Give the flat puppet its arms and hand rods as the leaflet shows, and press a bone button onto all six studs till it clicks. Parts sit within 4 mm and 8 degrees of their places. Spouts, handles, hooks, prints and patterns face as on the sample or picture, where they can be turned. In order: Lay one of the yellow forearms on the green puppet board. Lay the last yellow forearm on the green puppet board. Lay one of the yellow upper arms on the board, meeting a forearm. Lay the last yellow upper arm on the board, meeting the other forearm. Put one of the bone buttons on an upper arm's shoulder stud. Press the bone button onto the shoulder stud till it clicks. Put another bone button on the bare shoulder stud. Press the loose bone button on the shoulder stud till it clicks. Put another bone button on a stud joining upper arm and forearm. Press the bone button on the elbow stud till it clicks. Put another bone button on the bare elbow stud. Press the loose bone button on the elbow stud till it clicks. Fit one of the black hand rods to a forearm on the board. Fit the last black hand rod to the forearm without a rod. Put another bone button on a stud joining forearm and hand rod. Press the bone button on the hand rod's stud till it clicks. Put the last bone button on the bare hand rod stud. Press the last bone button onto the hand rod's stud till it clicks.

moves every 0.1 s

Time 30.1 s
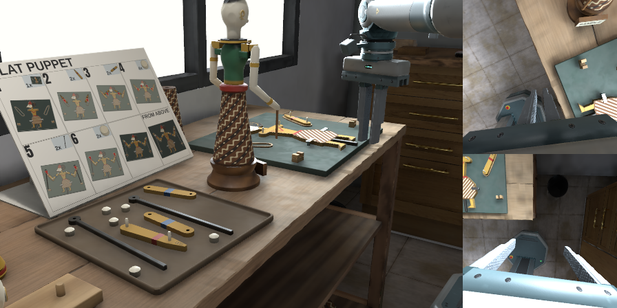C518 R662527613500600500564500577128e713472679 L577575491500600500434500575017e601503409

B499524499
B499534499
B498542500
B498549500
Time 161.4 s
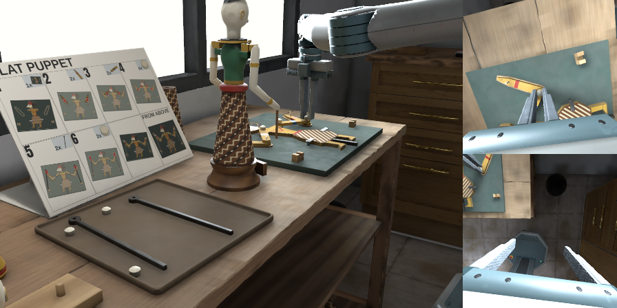C518 R666527614500600500565500576128e718471680 L560587594500600500579500439015e569517509

hold
L501497499
hold
hold
hold
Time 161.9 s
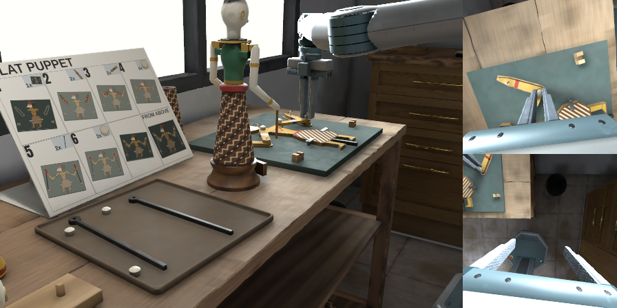C518 R666527614500600500565500576128e718471680 L560586594500600500579500439015e569517509

hold
hold
L501500500
L501501500500499500513
L501502500
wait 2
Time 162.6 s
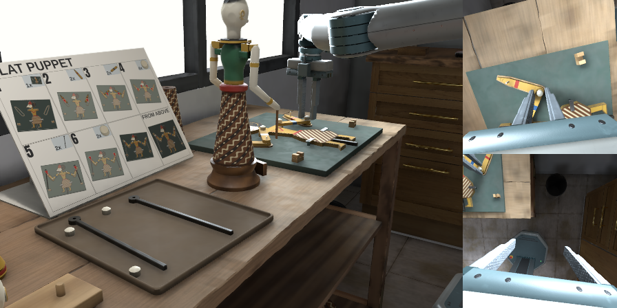C518 R666527614500600500565500576128e718471680 L560587594500600500580500440028e569517509

L501498499
L501492499
L501483498e498489500
L504473489500497501500
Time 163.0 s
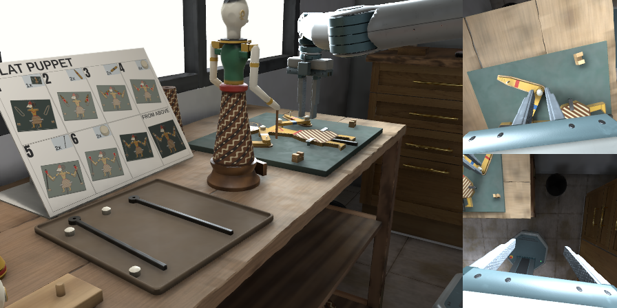C518 R666527614500600500565500576128e718472680 L560585594500600500580500440028e569516509

L507468478500492500500
L513472461500487500500
L516480449500483500500
L519489441500481500500
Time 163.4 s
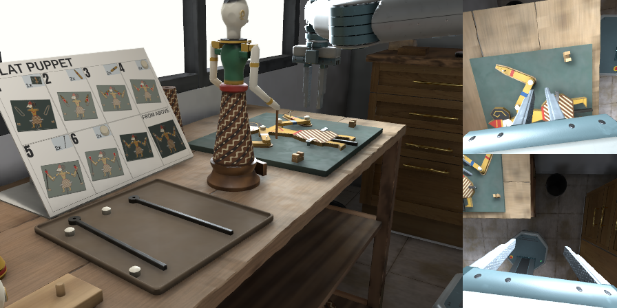C518 R666527614500600500565500576128e718472680 L563576586499600500585501448028e567512498

L520495438500480499500
L521498437500480499500
L521499436500480499500
L521500436499479499500e509497440
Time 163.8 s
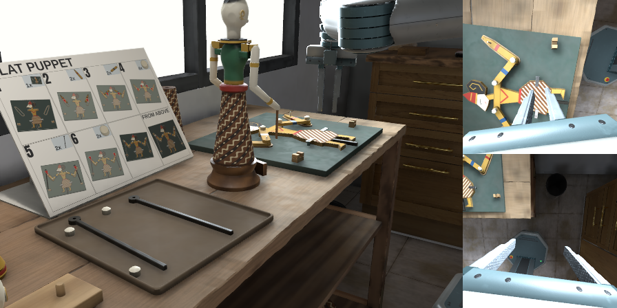C518 R666527614500600500565500576128e718472680 L570574562499600501596501472028e568512477

L521500436499479499500e511493441
L521499437499479499500e514492442
L521500437499480499500
L521499437500480499500
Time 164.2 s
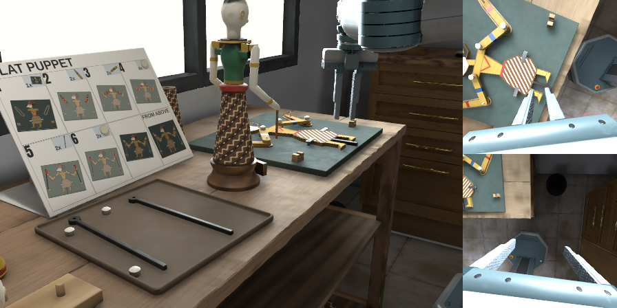C518 R666527614500600500565500576128e718472680 L577574541499600500600501496028e573510456

L521500437500480499500
L521500437500480499500
L520499439499480499500
L518499445499484500500
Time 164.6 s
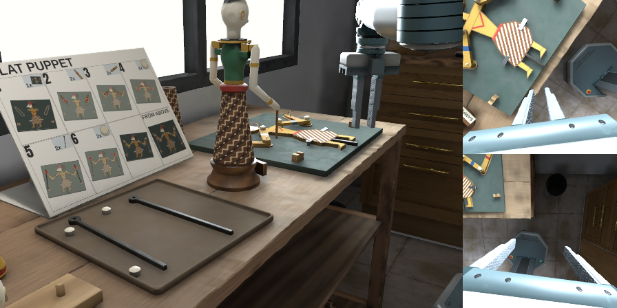C518 R666527614500600500565500576128e718472680 L583575520500600501598500519028e583507435

L516498454499488500500
L511499470499493500500
L506499485
L503499495
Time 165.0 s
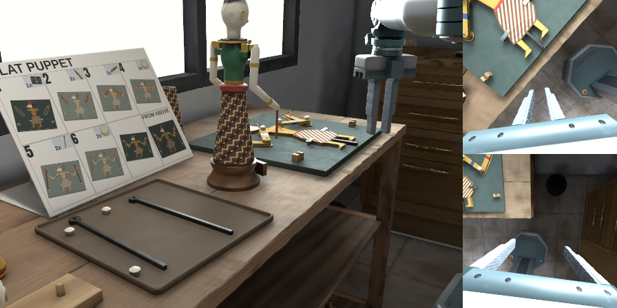C518 R666527614500600500565500576128e718472680 L587575508499600500596501530028e591504423

hold
hold
hold
B500502500
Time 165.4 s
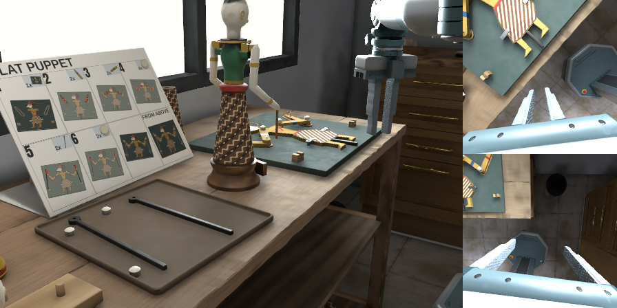C518 R666527614500600500565500576128e718472680 L588575507500600500595500530028e591503423

B500509500
B500519500
B499529500
B499538500
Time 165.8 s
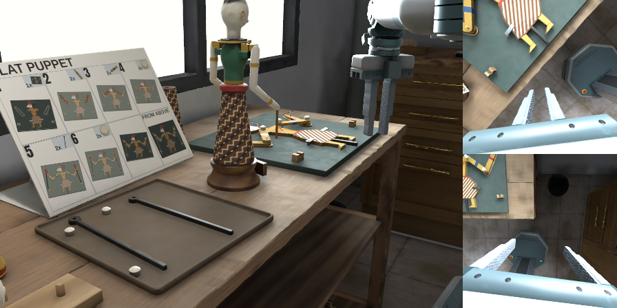C518 R663527611500600500565500576128e713472674 L584574504499600499595501530028e586504417

B499545500
B499552500
B498558500
B498562500
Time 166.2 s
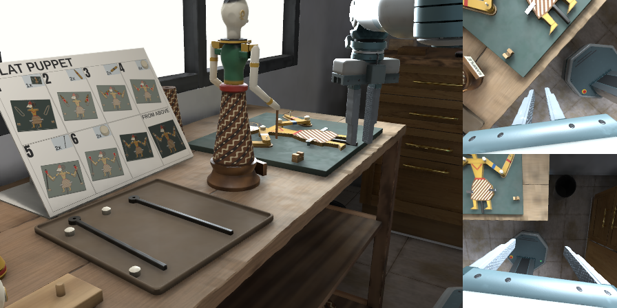C518 R647527591500600500565500576128e699472657 L569574485500600499595501530028e572503400

B498565500
B498567501
B498568501
B498566500
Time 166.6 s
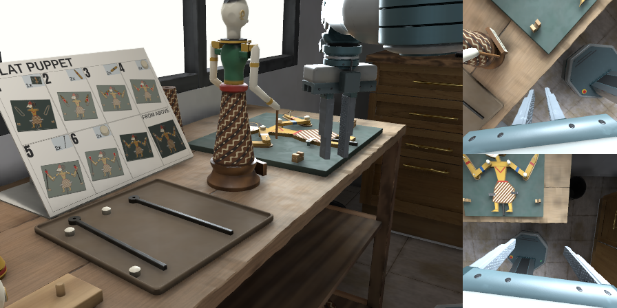C518 R630527571500600500565500576128e680472634 L552574464500600500595500530028e554503377

B499563500
B499559500
B499554500
B498547500
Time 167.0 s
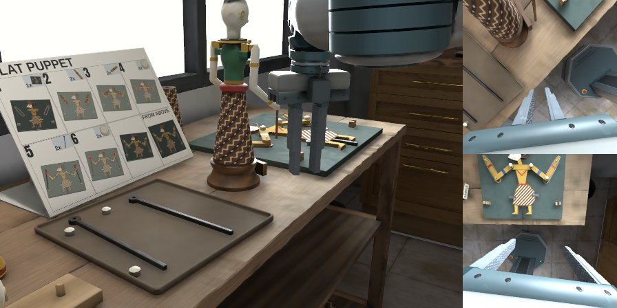C518 R611527548500600500565500576128e664472614 L533575441500600500595500530028e536504357

B499539500
B499530500
B500521500
B500512500
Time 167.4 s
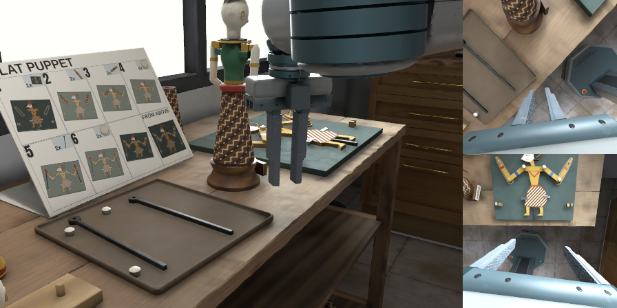C518 R602527537500600500565500576128e655472603 L524575430500600500595500530028e528504346

hold
hold
hold
hold
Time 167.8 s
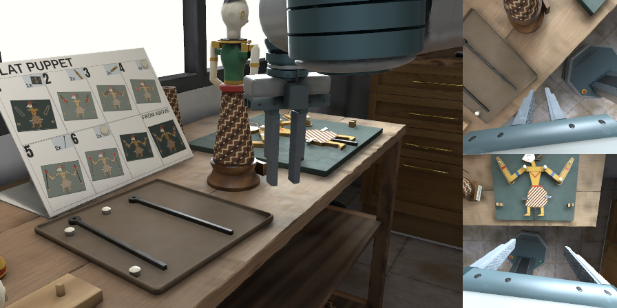C518 R602527537500600500565500576128e654472602 L524574430500600500595501530028e527504345

hold
hold
hold
hold
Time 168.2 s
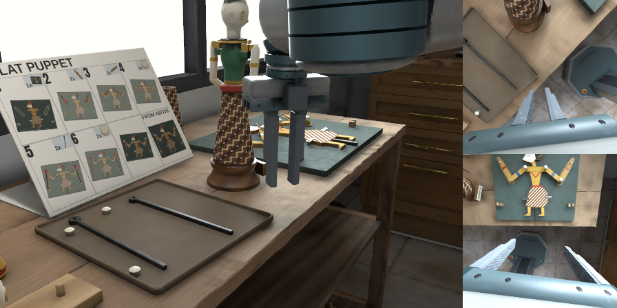C518 R602527536500600500565500576128e654472602 L524575429500600500595500530028e527503345

L488499503
L473499505500501500500
L456499508
L444499510500502500500
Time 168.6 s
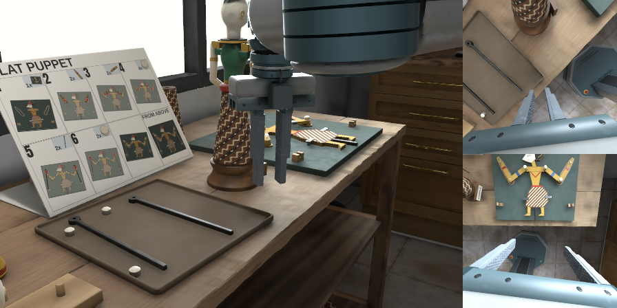C518 R602527536500600500565500576128e654472602 L518575430500600500596500530028e526504347

L437500511
L434500512500502501500
L434500512
L434500512500502501500
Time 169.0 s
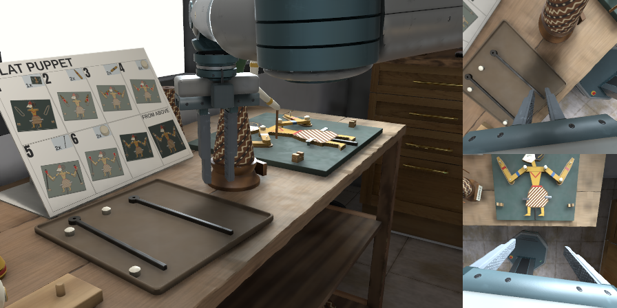C518 R602527536500600500565500576128e654472602 L494575434501600500596499527028e521506354

L433501512
L433503512500502502500e481505535
L433504512500502502500e481505538
L434505512500502502500e480505543
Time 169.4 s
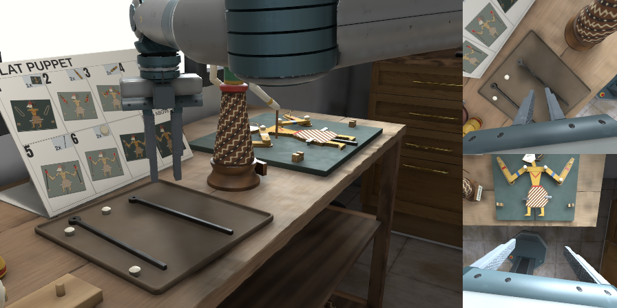C518 R602527536500600500565500576128e654472602 L471576438501600500597499525028e514508365

L436508511500502502500e481507545
L440511511e482507547
L452514508500502502500
L466516506
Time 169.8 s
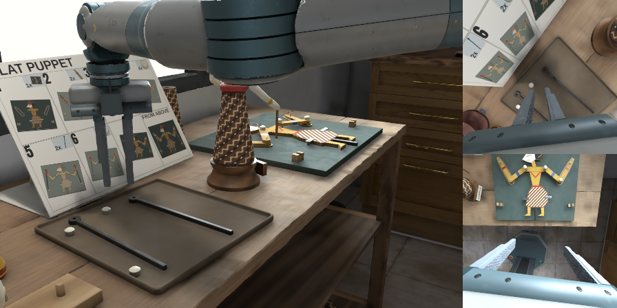C518 R602527536500600500565500576128e654472602 L451580442501600500597499523028e509511379

L482515503
L492512501
L498508501
hold
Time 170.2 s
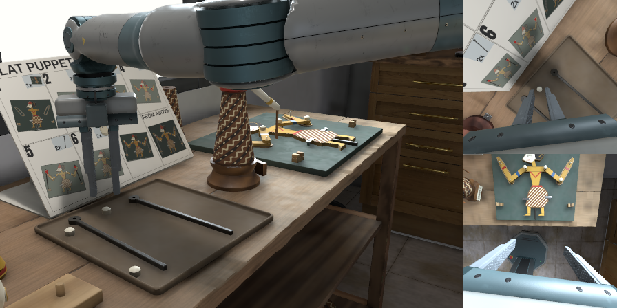C518 R602527536500600500565500576128e654472602 L446585443500600500597500522028e508513383

L502502500
hold
hold
L501499500
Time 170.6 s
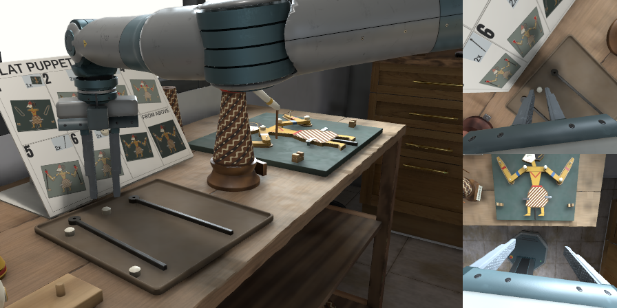C518 R602527536500600500565500576128e654472602 L446586443499600500597501522028e508513383

hold
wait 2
L501503499
L500509499
L500515499
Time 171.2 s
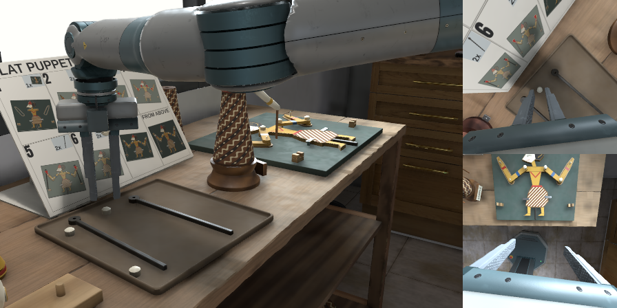C518 R602527536500600500565500576128e654472602 L446587442499600500597501522028e508514383

L500517500
L501514499
L502510499
L501505500500500500500
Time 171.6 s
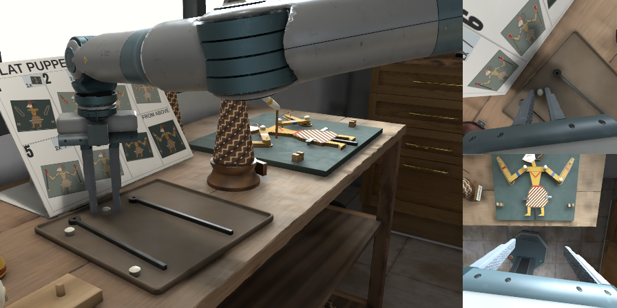C518 R602527536500600500565500576128e654472602 L446592442500600500597500522028e508516384

hold
hold
hold
L502499500500500500472
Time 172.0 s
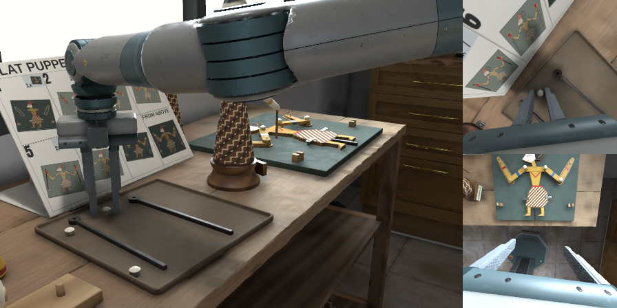C518 R602527536500600500565500576128e654472602 L446594442500600500597500523028e508516384

hold
hold
hold
L501497500
L501491500
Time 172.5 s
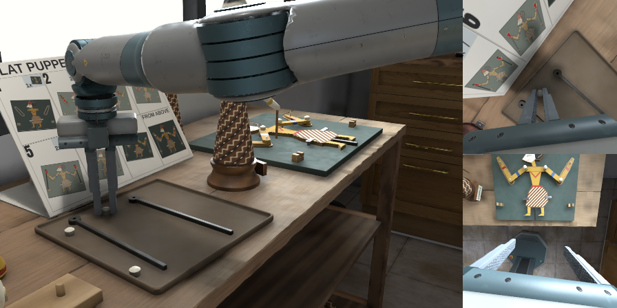C518 R602527536500600500565500576128e654472602 L446593442500600500597500523015e508516384

L502481500
L507466498500497500500
L514455494500494500500
L528454487500490500500
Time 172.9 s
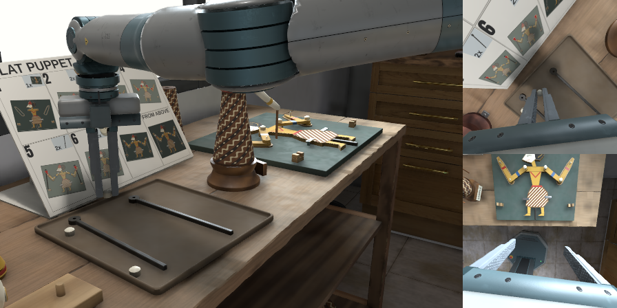C518 R602527536500600500565500576128e654472602 L448583441499600500596501527015e508513381

L542461481500488500500e512482461
L554474475500486499500
L561486473500486499500
L564494471500485498500
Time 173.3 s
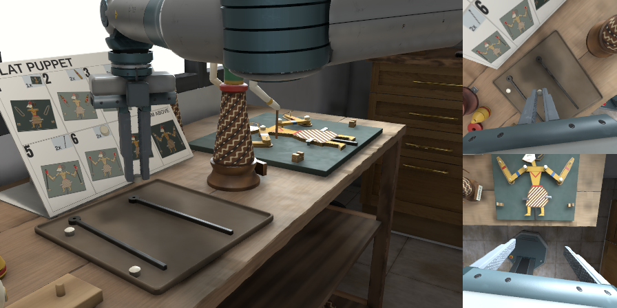C518 R602527536500600500565500576128e654472602 L465574433498600500591502541015e514508366

L565498471500485498500
L565499471500485498500
L565499471500486499500
L565499472500486499500
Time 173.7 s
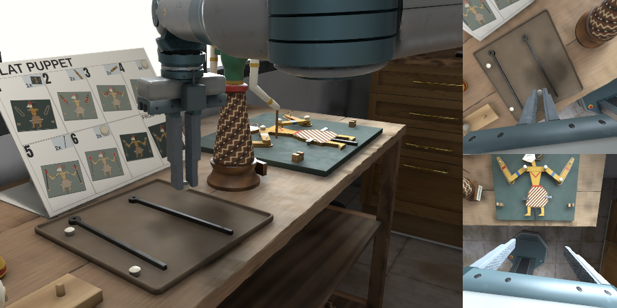C518 R602527536500600500565500576128e654472602 L484574425499600500584501555015e524505350

L564500472500486499500
L559500475500488498500
L550500478500490498500
L533499486
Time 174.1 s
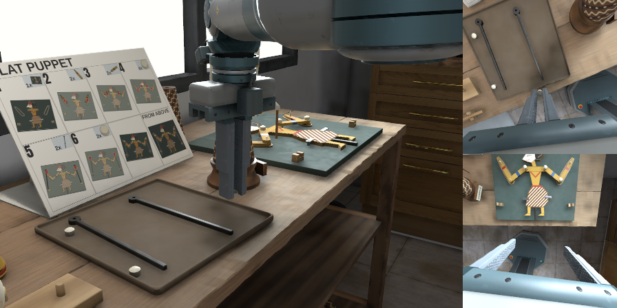C518 R602527536500600500565500576128e654472602 L505574416500600499574501567015e534501337

L518499493
hold
hold
L501499500
hold
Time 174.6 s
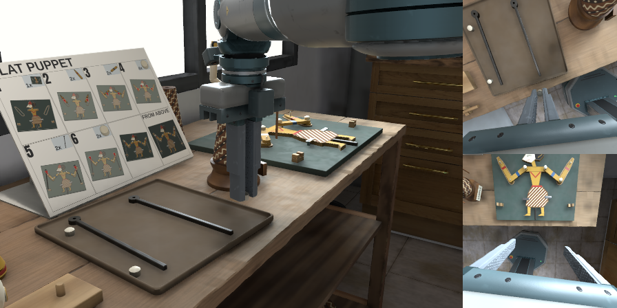C518 R602527536500600500565500576128e654472602 L507574415501600499574500568015e536500335

B500498500
B500491500
B500481500
B501471500
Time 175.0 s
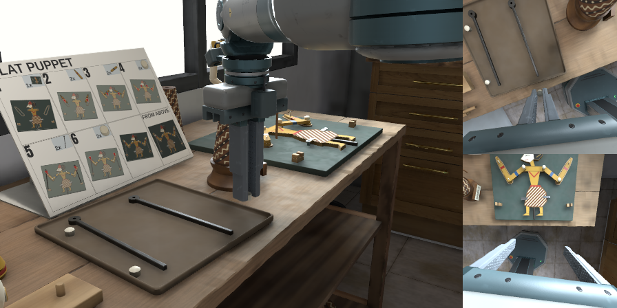C518 R604527538501600500565499576128e657472605 L509575417501600500573499568015e538500338

B501463500
B501455500
B501448500
R501499499 B501442500
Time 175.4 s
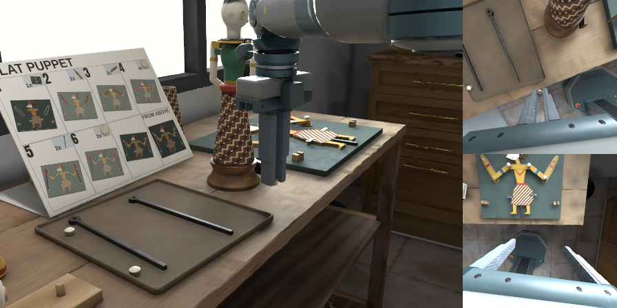C518 R616527554500600500565500576128e669472620 L522574432501600500574500568015e550500353

B501437500
B501434500
B501433500
B501433500
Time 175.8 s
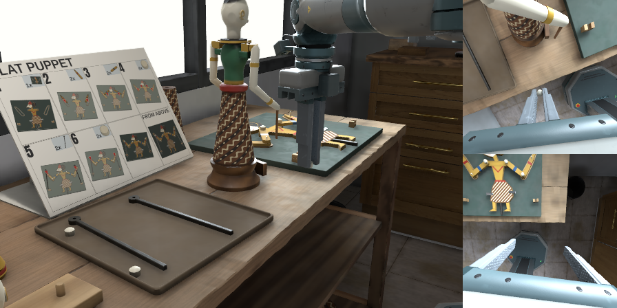C518 R635527576500600500565500576128e687472642 L541574455500600499574500568015e569500375

B502433500
B502436500
L501499500 B501440500
B501445500
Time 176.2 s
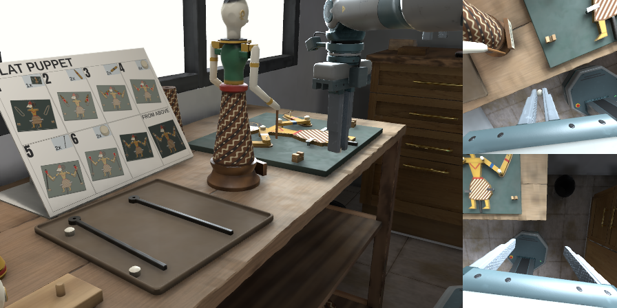C518 R653527598500600500565500576128e705472663 L558574477500600499574500568015e587500397

B501452500
B501460500
B500468500
B500477500
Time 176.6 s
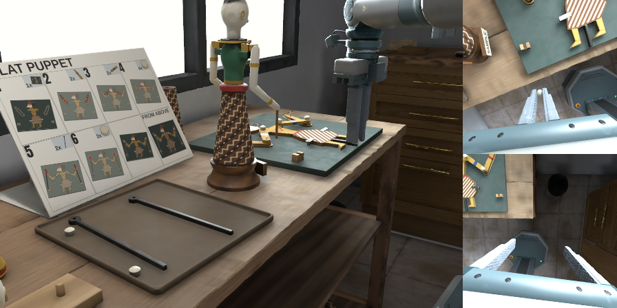C518 R665527613500600500565500576128e717472678 L570574491500600499573500568015e599500411

B500486500
L500500498501500500500
hold
hold
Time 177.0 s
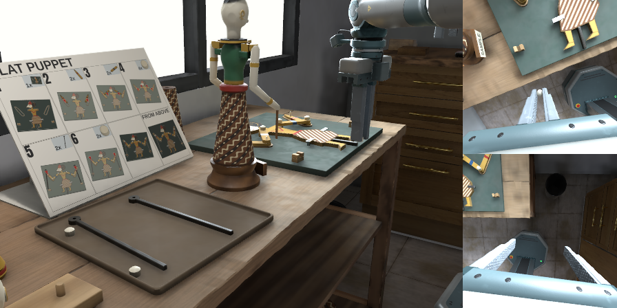C518 R667527615500600500565500576128e719472680 L573574493500600500574500568015e602499414

hold
hold
hold
hold
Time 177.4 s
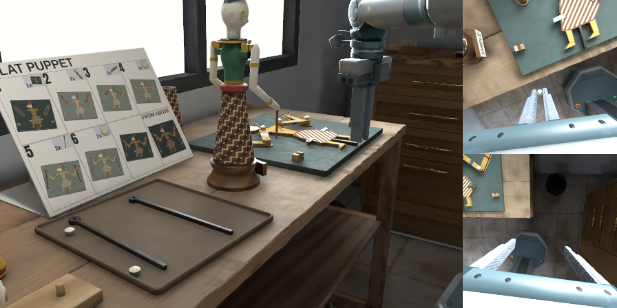C518 R667527615500600500565500576128e719472680 L572574493501600500573500568015e602499413

hold
L492499509500503500500
L482499520500506500500
L470499532500510500500
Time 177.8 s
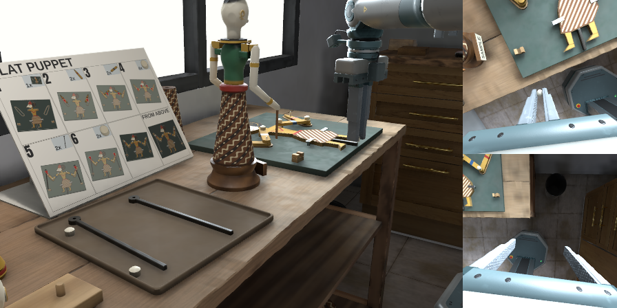C518 R667527615500600500565500576128e719472680 L570574495501600500575499566015e599501416

L462499541500512501500
L457499545500514501500
L455499547500514501500
L455499548500514501500
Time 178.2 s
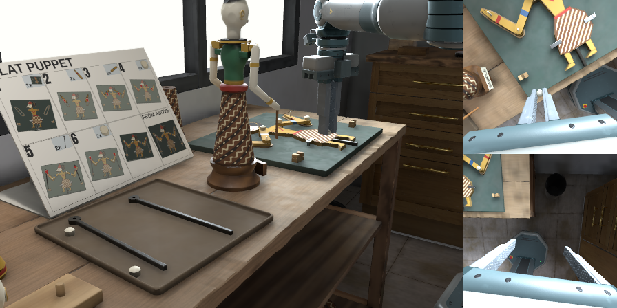C518 R667527615500600500565500576128e719472680 L556574510501600500584499554015e587507431

L455499548500514501500e469512555
L454499548500515501500e471509558
L454499548500515501500
L455499547500515502500
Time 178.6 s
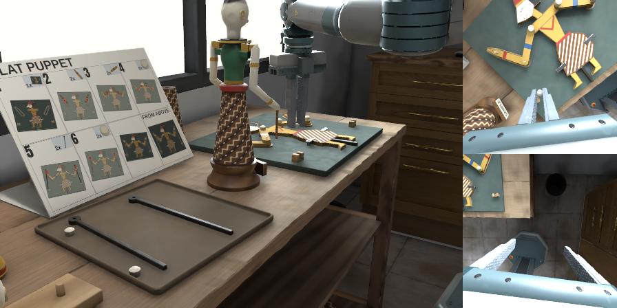C518 R667527615500600500565500576128e719472680 L540575526502600500592498538015e577510450

L458499544500514502500
L465499536500512502500
L474500527500509501500
L485503516
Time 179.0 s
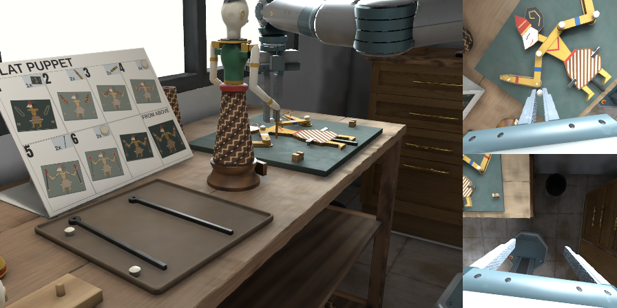C518 R667527615500600500565500576128e719472680 L528575538501600499597499526015e571512467

L493504508
L498504502
L500504500
hold
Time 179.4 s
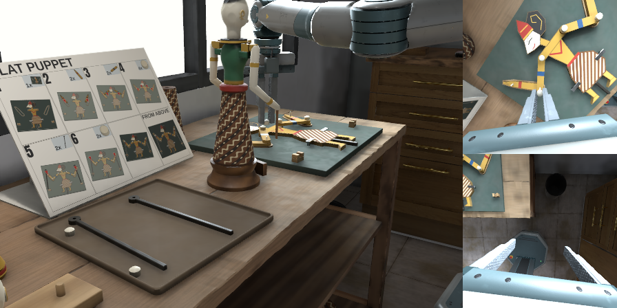C518 R667527615500600500565500576128e719472680 L525577541501600499597499523015e571513469

L501502500
hold
hold
hold
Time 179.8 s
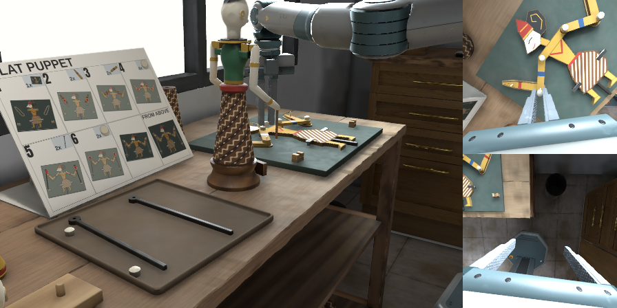C518 R667527615500600500565500576128e719472680 L525578541501600499597499523015e571513469

hold
hold
hold
hold
hold
hold
L502498500
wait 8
L502506499
L502512499500501501500
L502517498
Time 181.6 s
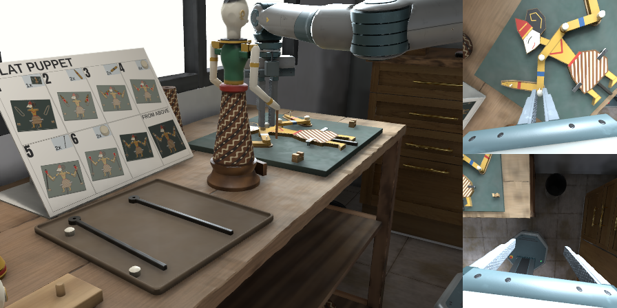C518 R667527615500600500565500576128e719472680 L525579540501600499597500523015e571514469

L502516499
L502513499
L502511500
L501508500
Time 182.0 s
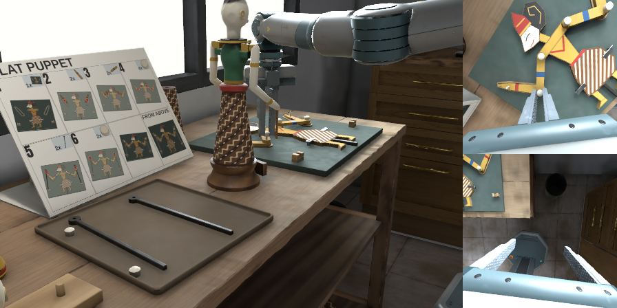C518 R667527615500600500565500576128e719472680 L526585540500600499598500522015e572516468

L501507500e499501504
L501504500
L501502500500500500510
L501502500500500500509
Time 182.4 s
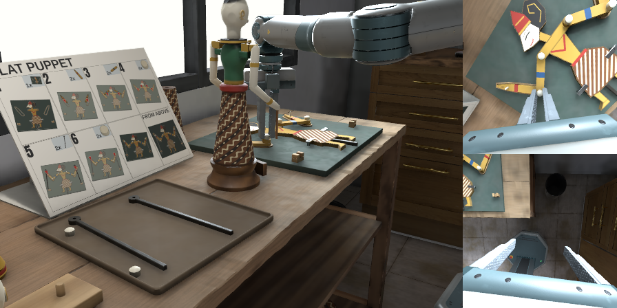C518 R667527615500600500565500576128e719472680 L526587540500600499598500522025e572516469

hold
hold
L502497500
L502491500
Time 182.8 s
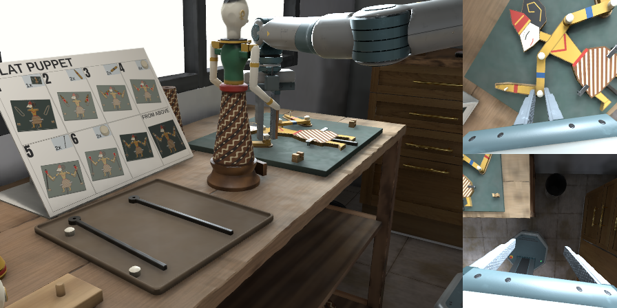C518 R667527615500600500565500576128e719472680 L526587540500600499598500522024e572516469

L501486500
L501486500
hold
L501495500
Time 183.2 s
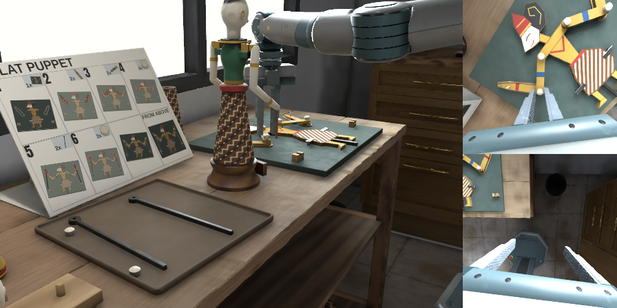C518 R667527615500600500565500576128e719472680 L526584540500600499598500522024e571515468

hold
L501498500500500500476
hold
hold
